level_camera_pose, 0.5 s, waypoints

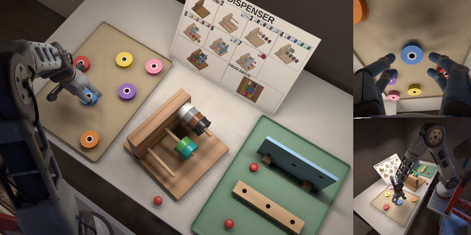R -304 1056 518, 11 98 14, -76 -1 65, 65, tips 19 -40 146, 18 41 147, -18 41 147, -18 -40 146. Base. Camera 1124, -1 93 37, 100 1 0
R424764379511598514424499565065t500500500i500500500m500500500r500500500 B500500500

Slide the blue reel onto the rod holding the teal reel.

R424775380511598514424499565047t500510500i500490500m500490500r500510500
